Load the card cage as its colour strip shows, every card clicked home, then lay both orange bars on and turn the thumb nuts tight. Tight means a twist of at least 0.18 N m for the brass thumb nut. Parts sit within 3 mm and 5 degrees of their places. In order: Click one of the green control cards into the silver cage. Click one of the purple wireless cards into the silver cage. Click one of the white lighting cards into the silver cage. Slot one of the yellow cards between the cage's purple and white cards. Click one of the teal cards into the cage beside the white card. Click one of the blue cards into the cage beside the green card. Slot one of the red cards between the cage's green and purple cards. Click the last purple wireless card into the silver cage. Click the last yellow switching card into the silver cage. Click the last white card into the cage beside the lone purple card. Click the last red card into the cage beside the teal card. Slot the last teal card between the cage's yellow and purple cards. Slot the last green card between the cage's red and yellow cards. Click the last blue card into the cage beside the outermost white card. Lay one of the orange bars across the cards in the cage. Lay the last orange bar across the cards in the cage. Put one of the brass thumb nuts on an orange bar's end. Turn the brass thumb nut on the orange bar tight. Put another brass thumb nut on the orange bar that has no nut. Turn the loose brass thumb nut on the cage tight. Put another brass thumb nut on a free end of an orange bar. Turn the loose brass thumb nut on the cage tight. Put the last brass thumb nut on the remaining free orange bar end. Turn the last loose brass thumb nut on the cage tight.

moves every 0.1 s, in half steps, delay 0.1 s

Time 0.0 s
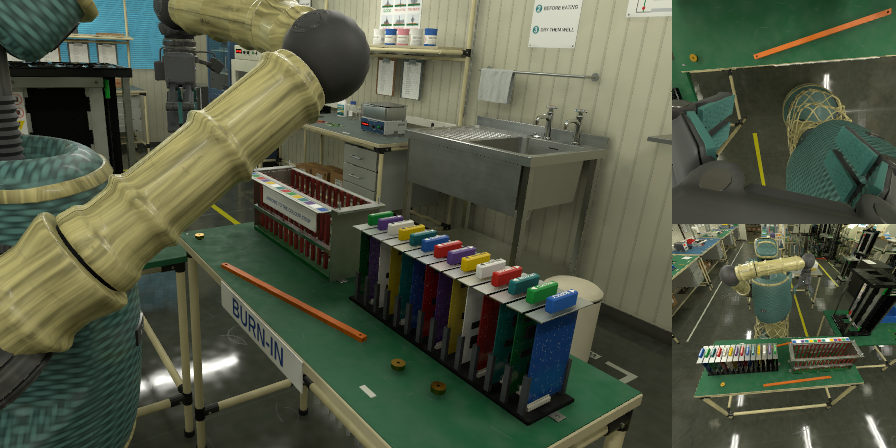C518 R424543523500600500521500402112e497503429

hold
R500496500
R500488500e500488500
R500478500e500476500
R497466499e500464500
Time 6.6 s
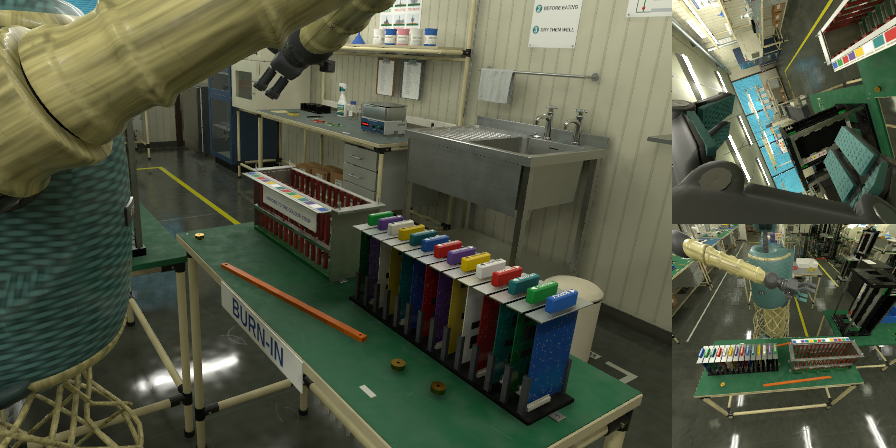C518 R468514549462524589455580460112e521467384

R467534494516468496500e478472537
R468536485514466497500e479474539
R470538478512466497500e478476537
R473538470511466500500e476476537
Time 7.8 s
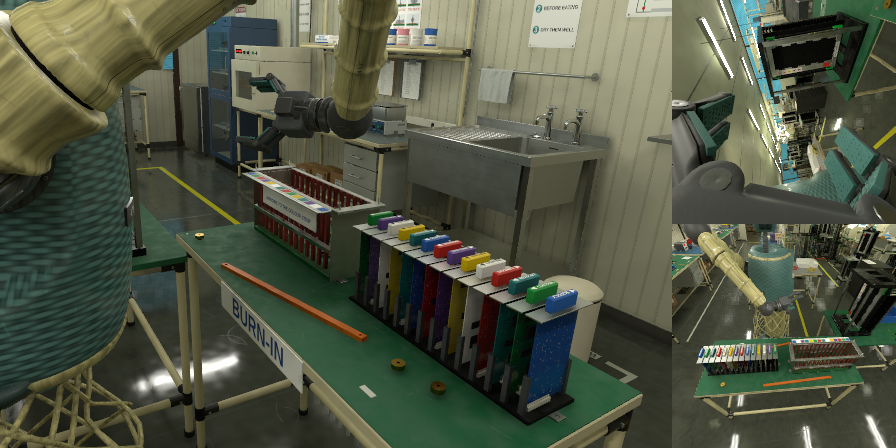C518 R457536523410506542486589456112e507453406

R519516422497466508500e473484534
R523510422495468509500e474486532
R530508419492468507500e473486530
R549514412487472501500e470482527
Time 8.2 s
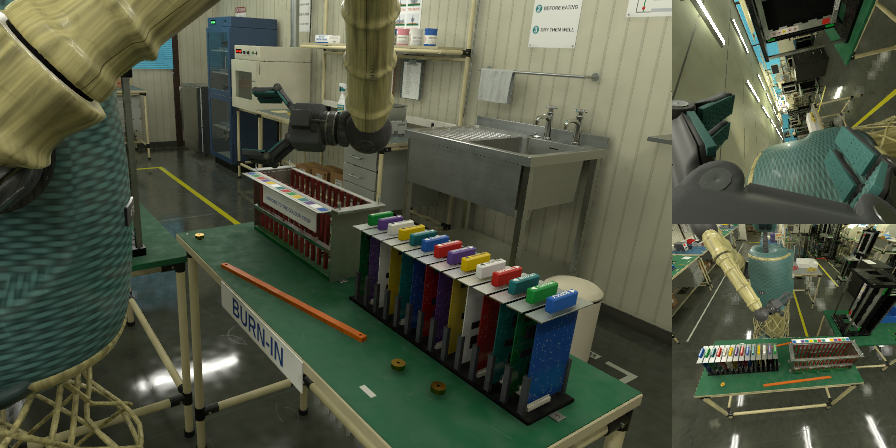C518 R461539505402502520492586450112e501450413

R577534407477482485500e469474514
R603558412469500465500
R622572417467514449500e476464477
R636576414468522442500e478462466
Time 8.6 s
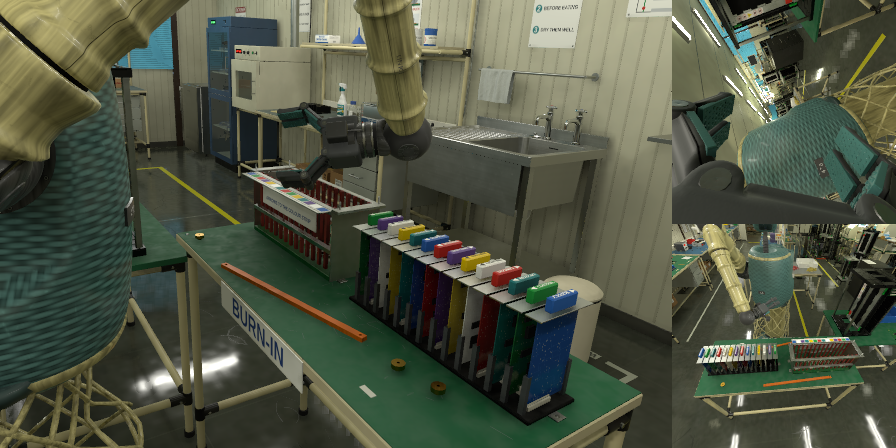C518 R476546488402515511505578438112e495444415

R644568408469526439500e475462463
R644554402470526441500e473462463
R643540394471526443500e472462466
R639528389472526446500e472464468
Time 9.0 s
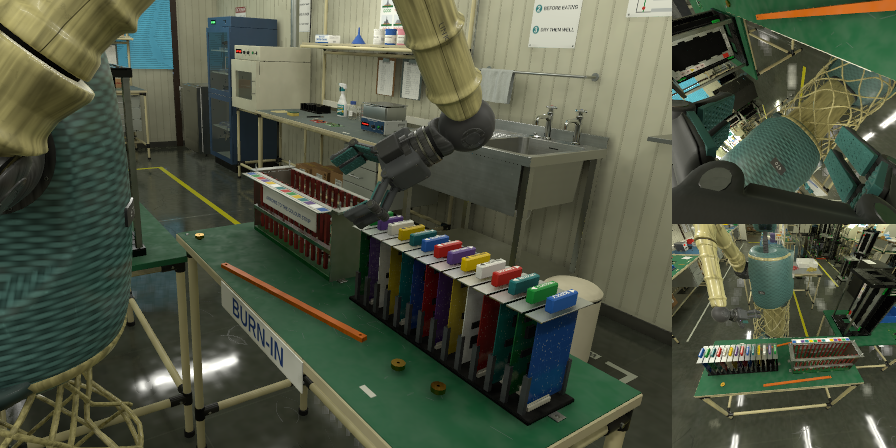C518 R510561465423560519521552417112e491437407

R630518388476524449500e473468470
R625506386477522453500e474470472
R617496387478520455500e473472474
R605490390479518459500e473474476
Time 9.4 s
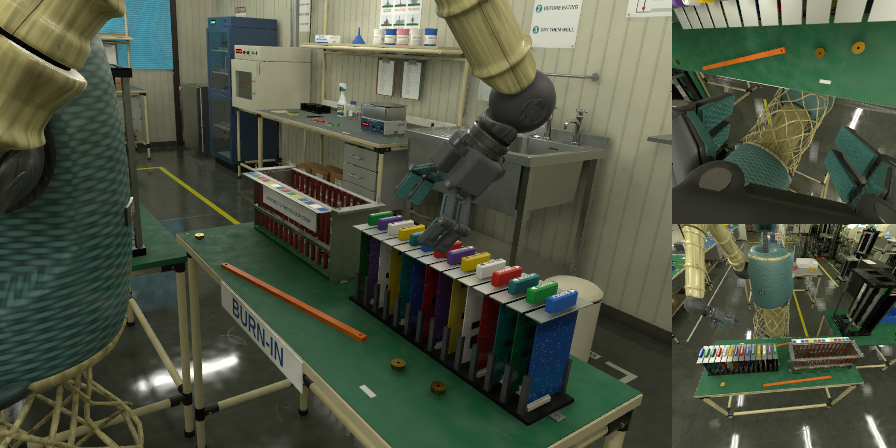C518 R537564441450585517520530407112e486430399

R594484396483518462500e476478477
R585480400484516465500e477480479
R577478405486514469500e478482483
R565478414486514471500e481484486
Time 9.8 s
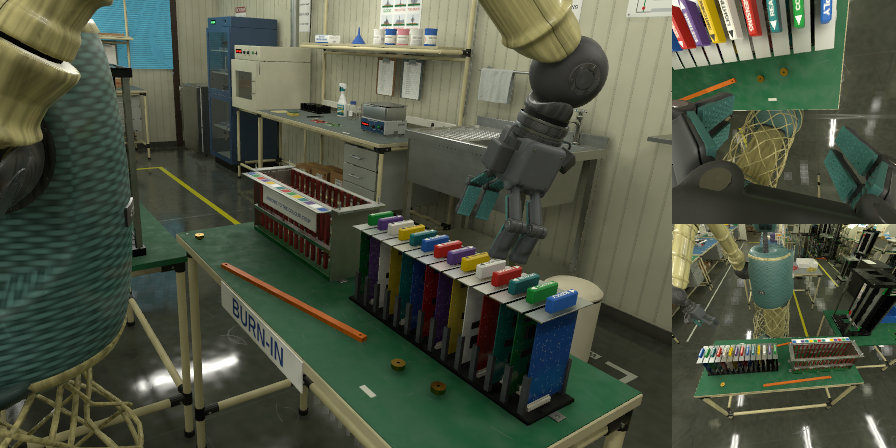C518 R556561418475596510514514402112e482426393

R556478424488512475500e482484488
R546478432489510478500e485488489
R539480441491508482500e487490490
R533484453493506483500
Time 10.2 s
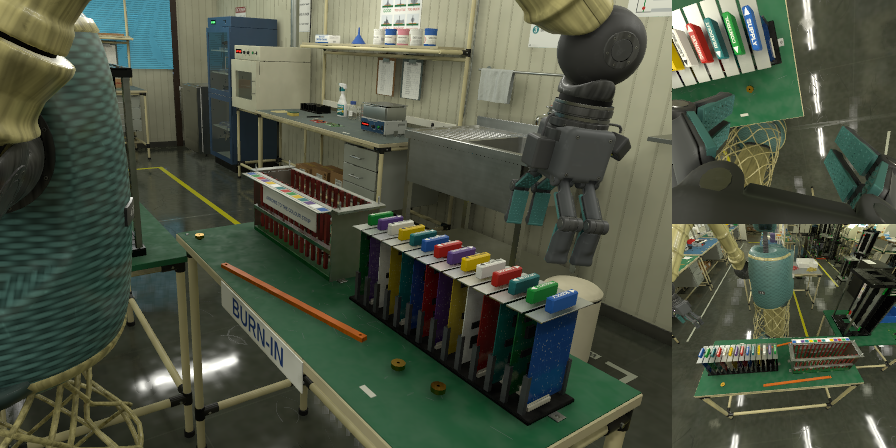C518 R567556402491600504507504400112e479423390

R525486464495504487500
R516488474496504491500
R509492486
R504498494
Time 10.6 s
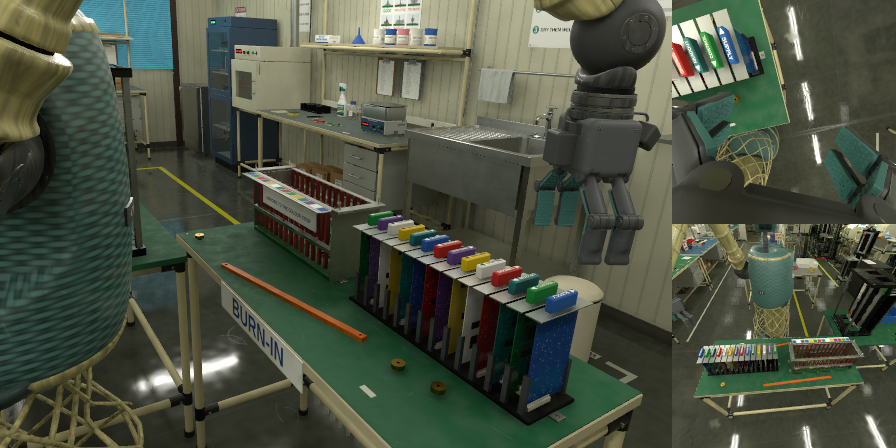C518 R572553394499600501504501400112e477421388

hold
hold
hold
hold
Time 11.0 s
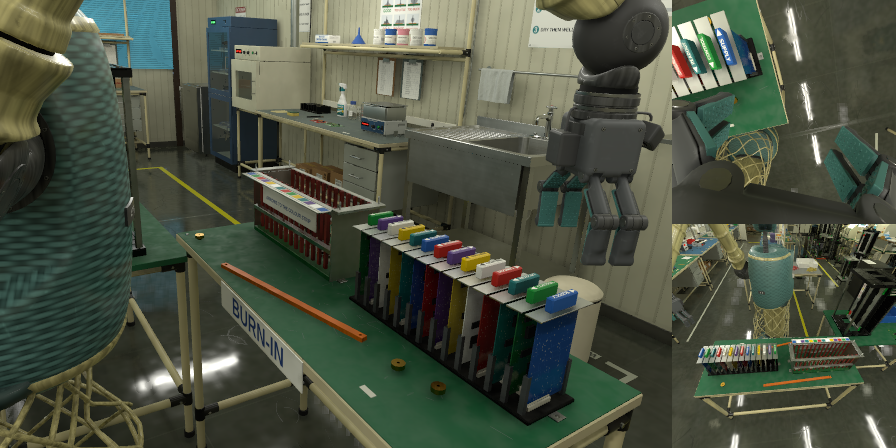C518 R572553394500600500504500400112e477421388

hold
B500500499
B500500491
B500500478
R499498496 B500500465
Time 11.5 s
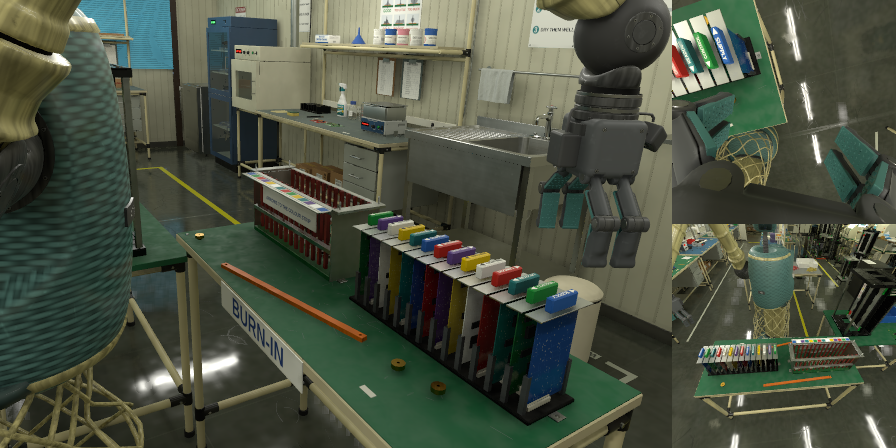C518 R572553391500600500502500400112e476421387

B500500453
R499500496 B500500442
R497500499500502500500 B500500434
R497500499 B500500428
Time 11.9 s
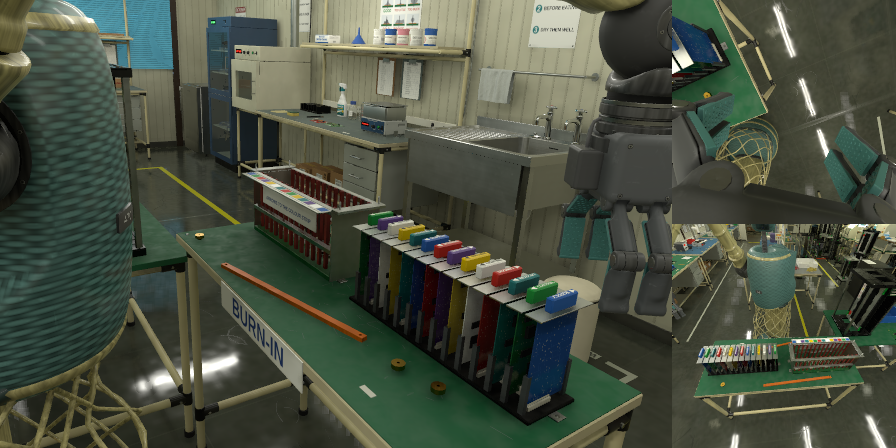C518 R565553361500600500487500401112e471421375

R497498499 B500500426
B500500425
B500500427
B500500431
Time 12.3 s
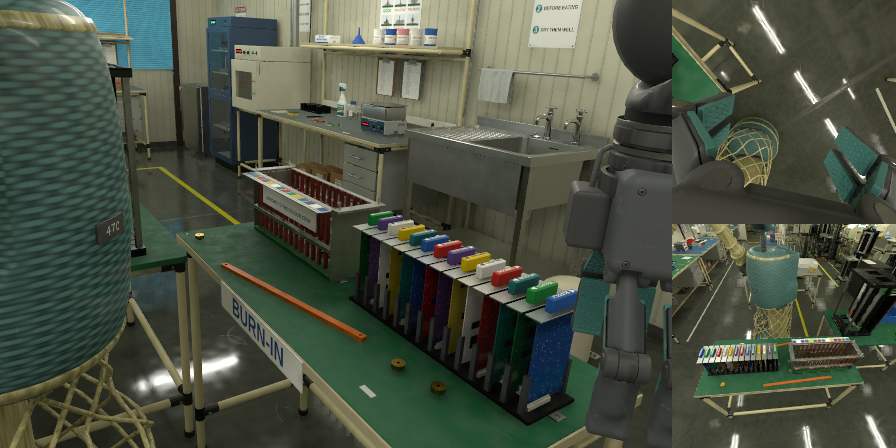C518 R546553321500600500464500407112e458421356

B500500438
B500500446
B500500458
R503500503 B500500470
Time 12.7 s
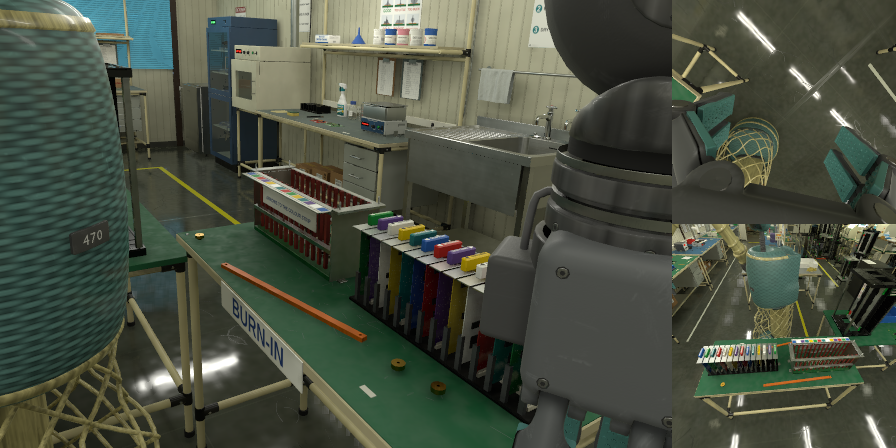C518 R528553296500600501450501413112e444421342

B500500484
R504500505498498501500 B497500496
B490500501
B480500501
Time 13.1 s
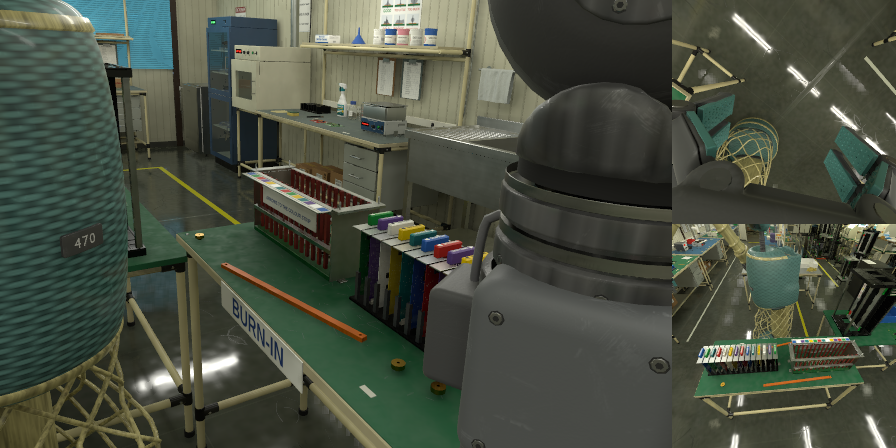C518 R521553288500600500446500416112e439421339

B470500500
B460500500
B451500500
B444500501
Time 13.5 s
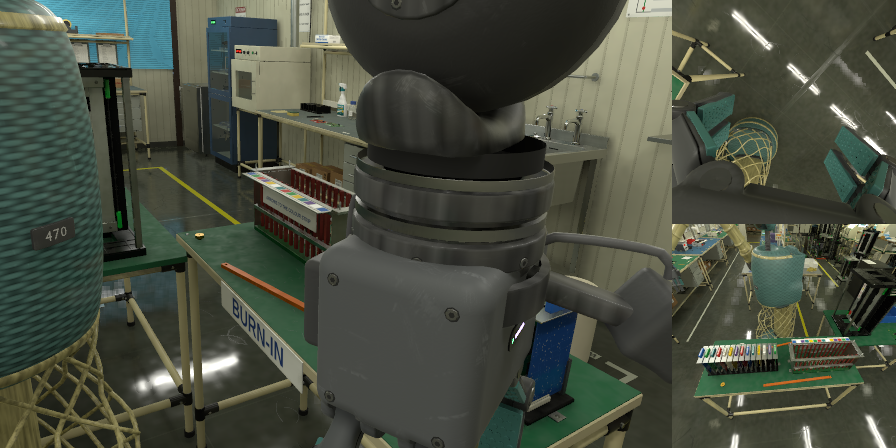C518 R507553294500600500446500416112e428421344

B438500501
B434500500
B432500500
B432500500
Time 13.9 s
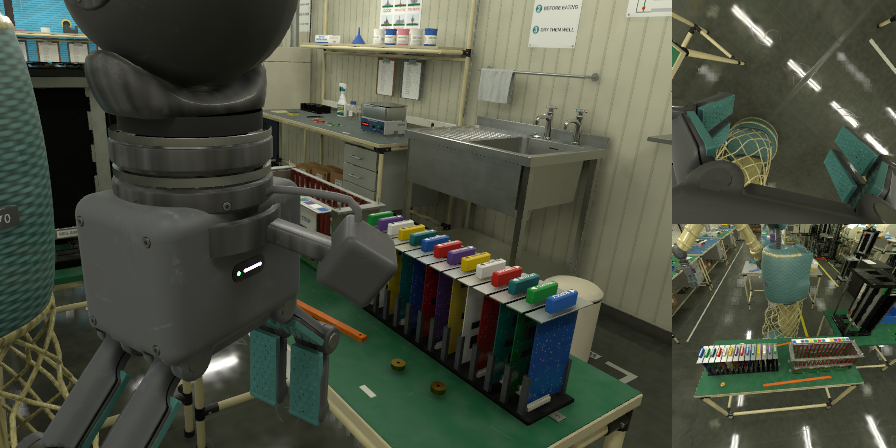C518 R482553305500600500446500416112e404421354

B434500500
B438500500
B443500500
B450500500
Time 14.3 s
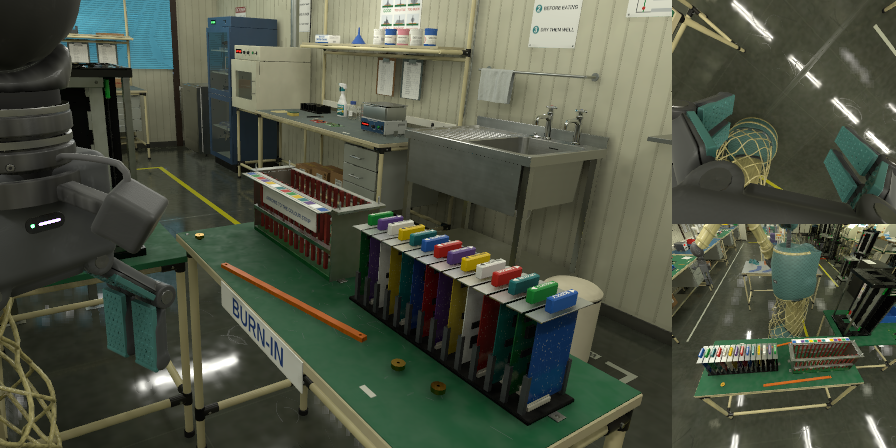C518 R459553315500600500446500416112e378421365

B457500500
B467500500
B477500500
B488500500
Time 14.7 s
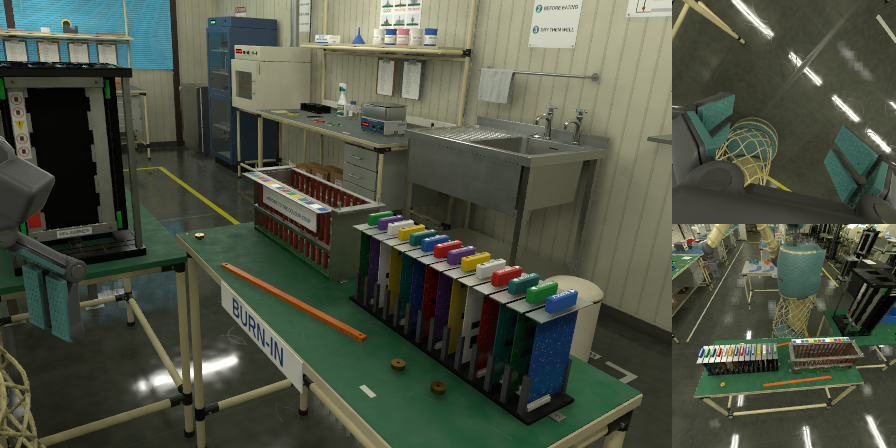C518 R442553322500600500446500416112e361421372

B497500502
B502500508
B505500517
B507500527
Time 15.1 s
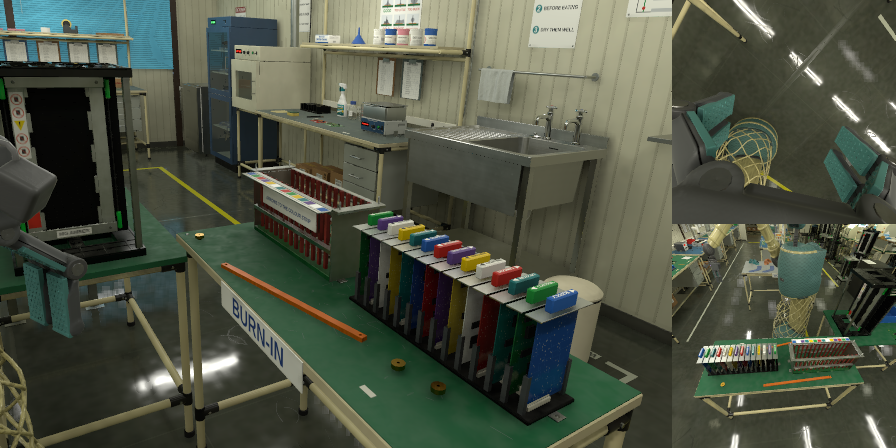C518 R441553324500600500447500415112e359421374

R502498506 B508500535
R504500505 B510500543
B512501551
B513501557
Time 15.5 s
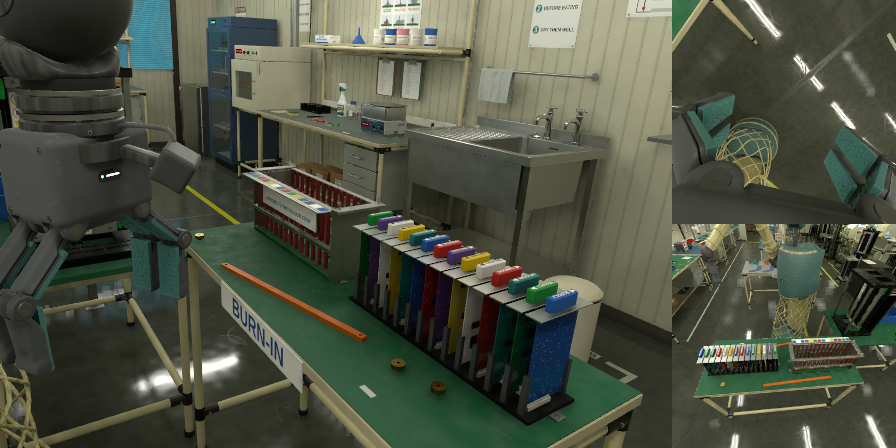C518 R460553341500600500457500410112e370421380

B514501563
B515501568
R501498504 B517501574
R501500504 B518501577
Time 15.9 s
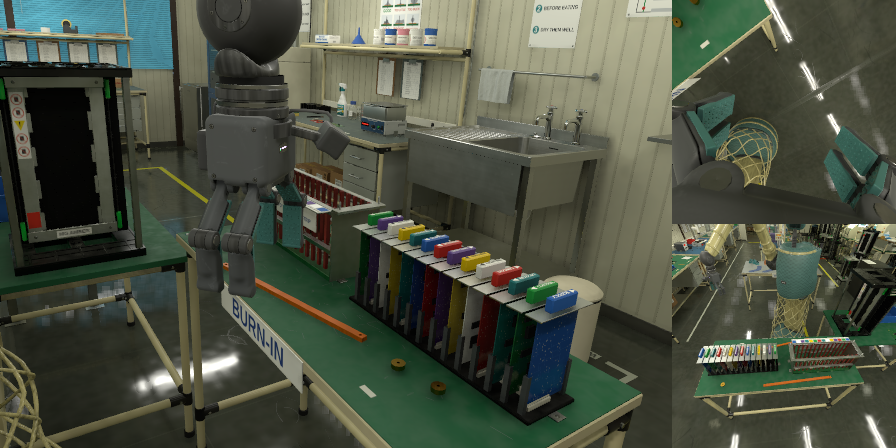C518 R485553373500600500475500403112e389421393

B518501580
B518502582
B518502583
R499498503 B519502582
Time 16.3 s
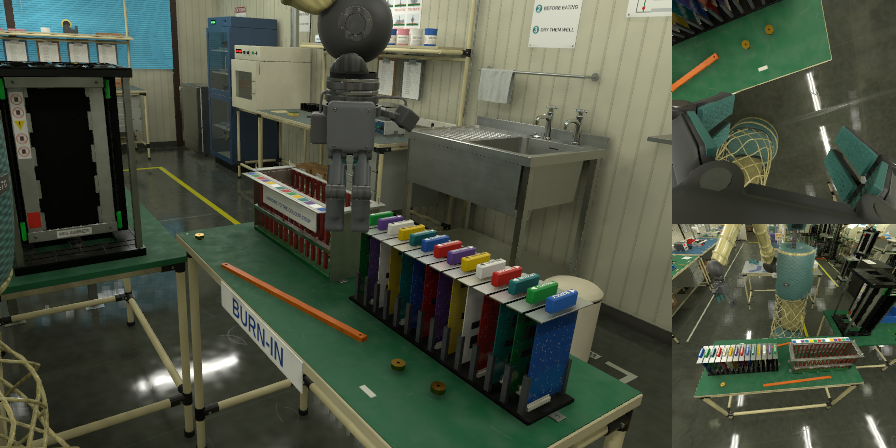C518 R507553419500600500500500400112e409421414

B519502580
B518502579
B517502576
B516501572
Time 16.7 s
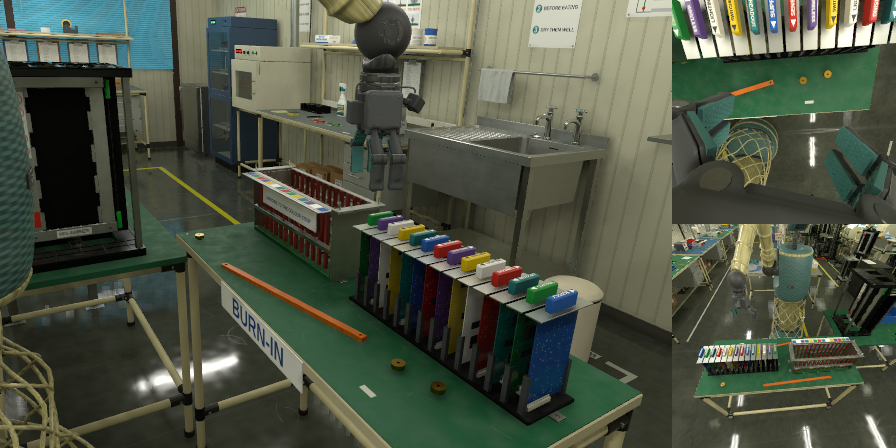C518 R518553469500600500524500403112e424421441

B515501567
R499500498 B514501562
B513501557
B511501550
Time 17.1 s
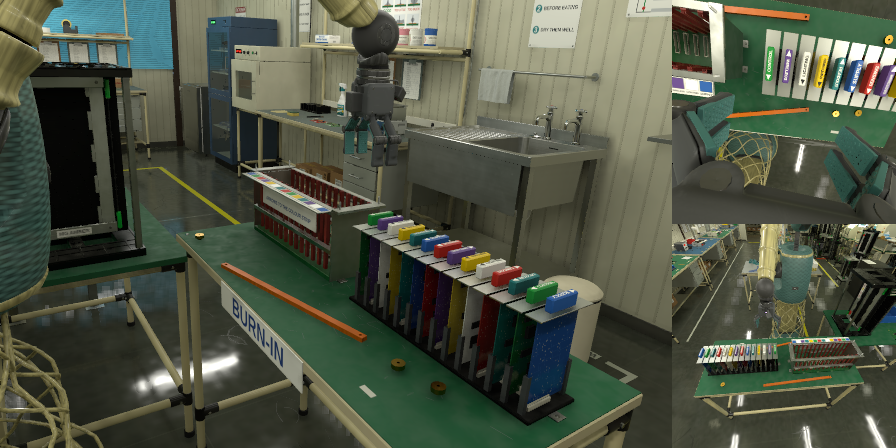C518 R518553510500600500542500409112e431421465

R499498498 B509501542
B507501533
B505501525
B504501517
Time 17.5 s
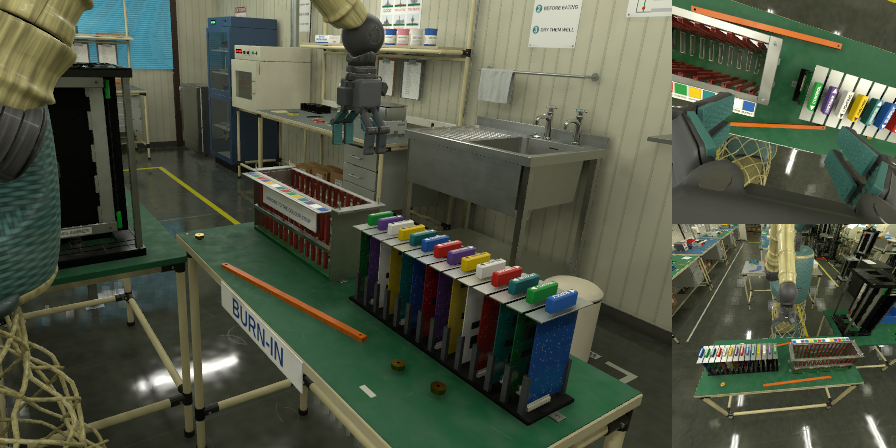C518 R513553534500600499553500415112e433421481

R500500496 B502501509
hold
hold
hold
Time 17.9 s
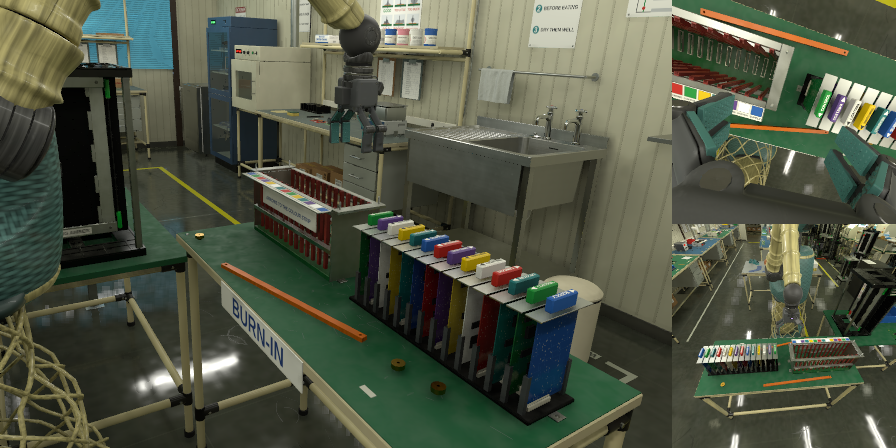C518 R513553538500600500555500416112e433421484

R499500503
hold
hold
hold
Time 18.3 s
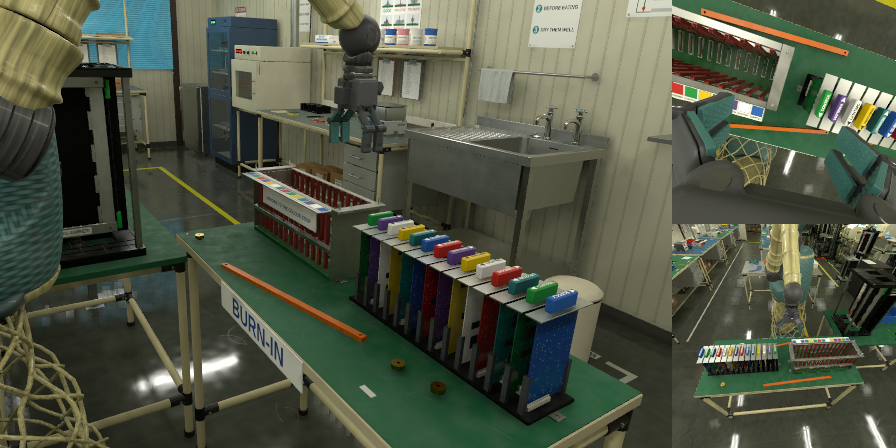C518 R512553538500600500555500416112e433421484

R512512487500500500460 B500500500
R526530473500500500460
R546552454500500500460
R558568440500500500460
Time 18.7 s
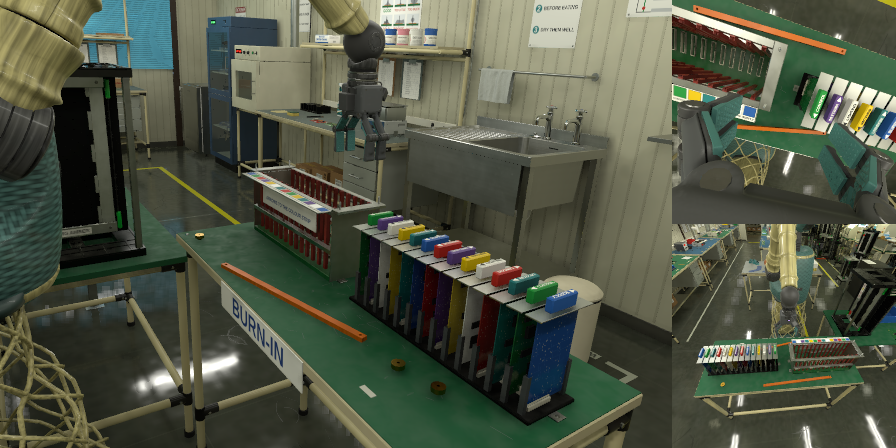C518 R516557534500600500555500416089e436422483

R554574442500500500460
R543568455500500500461
R525550475
R509532490
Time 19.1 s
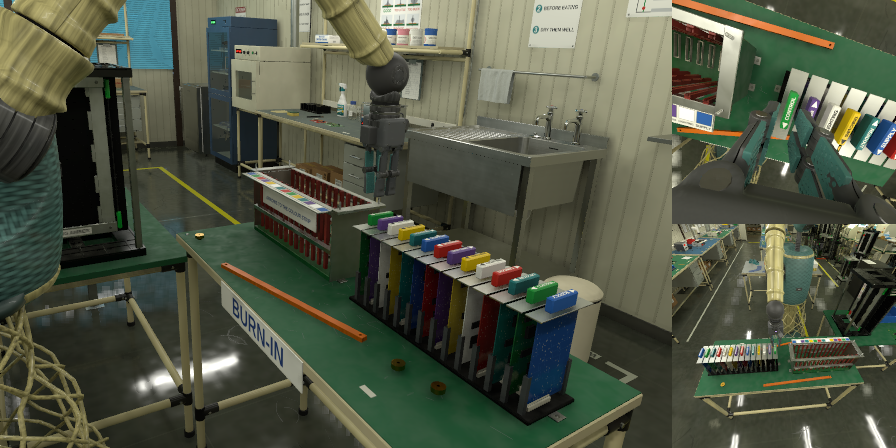C518 R527572523499600500555500416021e450429480

R501516497
R499508498
hold
hold
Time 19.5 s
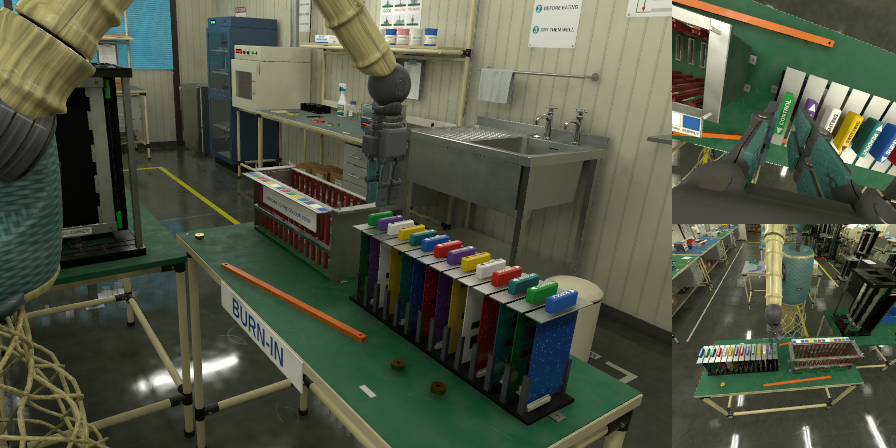C518 R527576522499600500555500416021e453432481

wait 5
R498498501
hold
hold
hold
R500526504
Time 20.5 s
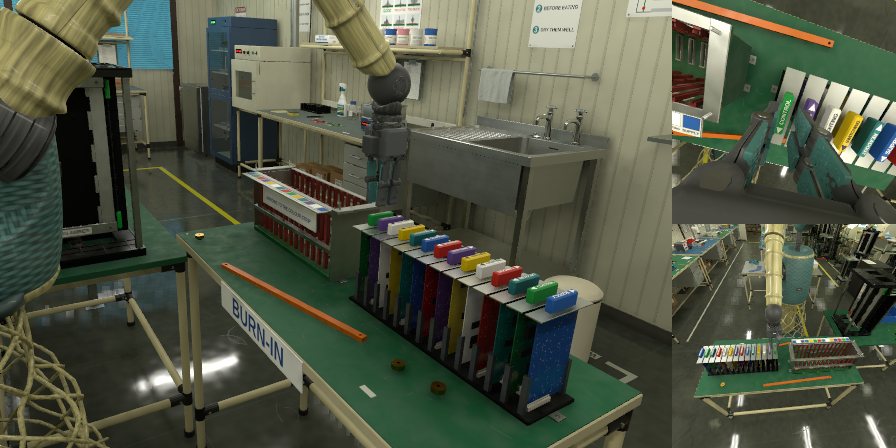C518 R527576522500600500555500416021e453431481

R500550504499502498500
R501556504
R501546502
R498524501500500500500
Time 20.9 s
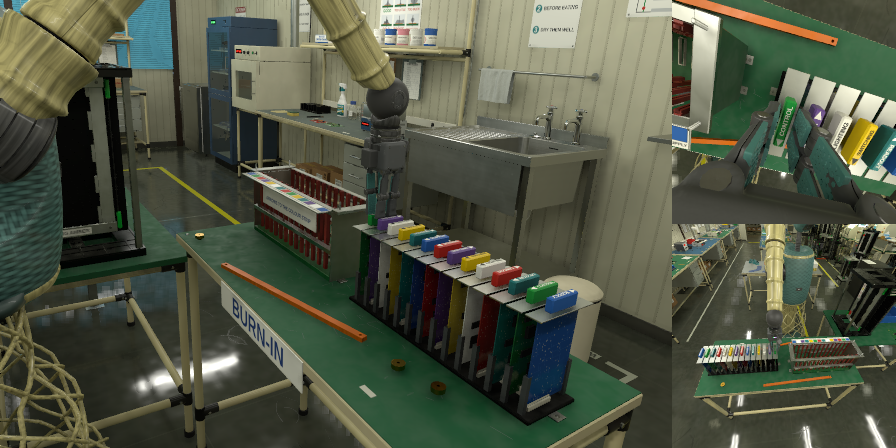C518 R527583522500600499554499416021e457436484

R497506499500500500479
hold
R500500500
hold
